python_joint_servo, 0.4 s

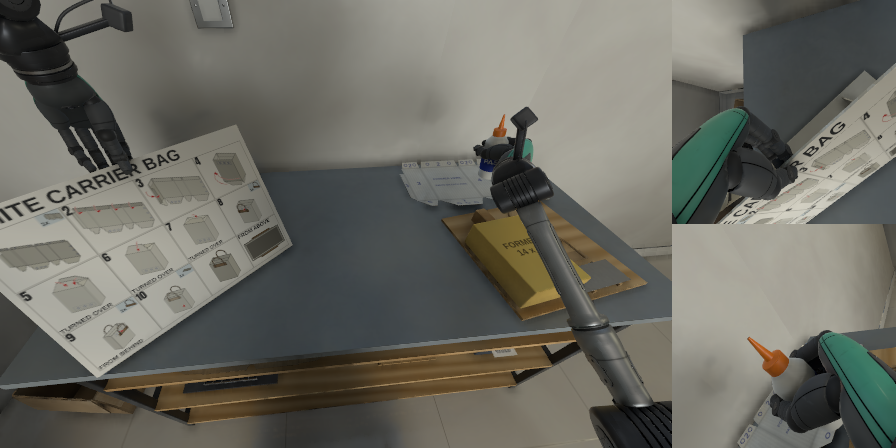R joints 32 28 -10 102 164 54 -64, 696 -333 219, 91 24 -33, 30 -95 12, 3, tips 14 34 123, 21 54 125, 4 49 122, -13 55 121, -28 88 110. L joints 111 60 -83 84 85 -102 59, 540 350 266, -37 -27 -89, -71 -53 46, 0, tips 16 -39 124, 20 -52 126, 5 -51 125, -12 -50 121, -27 -50 109. Torso joints 196. Base. Head 0 34. Camera 169 0 496, 71 0 -70, 0 -100 0
right.servo_j([0.567, 0.488, -0.175, 1.782, 2.859, 0.935, -1.110])
right.gripper.move(0.003)
right.move_thumb(0.014, 0.034, 0.123)
right.move_index(0.021, 0.054, 0.125)
right.move_middle(0.004, 0.049, 0.122)
right.move_ring(-0.013, 0.055, 0.121)
right.move_little(-0.028, 0.088, 0.110)
left.servo_j([1.937, 1.053, -1.453, 1.460, 1.477, -1.774, 1.023])
left.gripper.move(0.000)
left.move_thumb(0.016, -0.039, 0.124)
left.move_index(0.020, -0.052, 0.126)
left.move_middle(0.005, -0.051, 0.125)
left.move_ring(-0.012, -0.050, 0.121)
left.move_little(-0.027, -0.050, 0.109)
torso.move(0.196)
base.move(0.000, 0.000, 0.000)
head.move(-0.002, 0.593)

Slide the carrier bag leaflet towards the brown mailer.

right.servo_j([0.567, 0.489, -0.175, 1.784, 2.860, 0.937, -1.111])
right.gripper.move(0.000)
right.move_thumb(0.016, 0.045, 0.120)
right.move_index(0.020, 0.045, 0.121)
right.move_middle(0.004, 0.049, 0.123)
right.move_ring(-0.013, 0.053, 0.119)
right.move_little(-0.027, 0.089, 0.109)
left.servo_j([1.929, 1.122, -1.435, 1.361, 1.431, -1.785, 0.970])
left.gripper.move(0.001)
left.move_thumb(0.018, -0.059, 0.116)
left.move_index(0.020, -0.040, 0.120)
left.move_middle(0.005, -0.046, 0.122)
left.move_ring(-0.012, -0.049, 0.121)
